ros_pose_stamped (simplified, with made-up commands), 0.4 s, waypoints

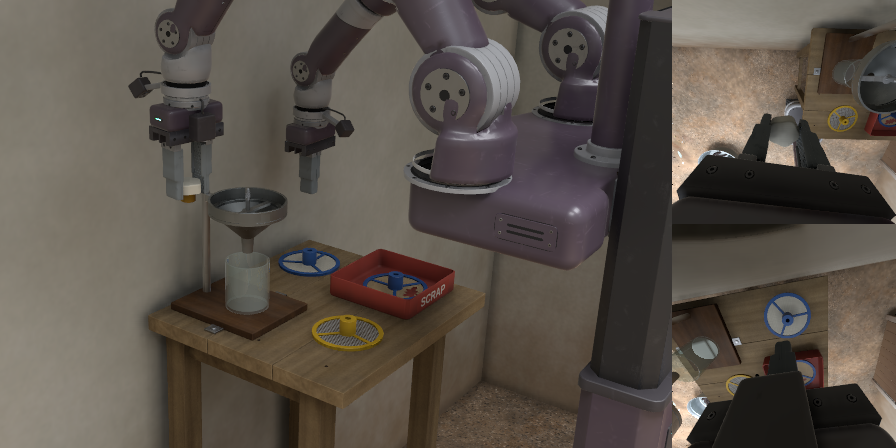R 570 -217 164, 1 0 -100, 0 -100 0, 0. L 477 213 294, 0 0 -100, -17 -99 0, 36. Base. Camera -432 1190 746, 52 -78 -36, -82 -57 4
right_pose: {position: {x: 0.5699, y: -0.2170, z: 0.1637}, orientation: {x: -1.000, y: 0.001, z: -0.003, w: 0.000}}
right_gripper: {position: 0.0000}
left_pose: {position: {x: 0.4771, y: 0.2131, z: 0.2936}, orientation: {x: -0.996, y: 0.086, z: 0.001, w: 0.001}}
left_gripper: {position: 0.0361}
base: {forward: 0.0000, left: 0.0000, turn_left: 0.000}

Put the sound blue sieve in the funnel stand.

right_pose: {position: {x: 0.5700, y: -0.2271, z: 0.0215}, orientation: {x: -1.000, y: 0.001, z: -0.004, w: -0.002}}
right_gripper: {position: 0.0522}
left_pose: {position: {x: 0.4766, y: 0.2133, z: 0.2939}, orientation: {x: -0.996, y: 0.086, z: 0.000, w: 0.000}}
left_gripper: {position: 0.0000}
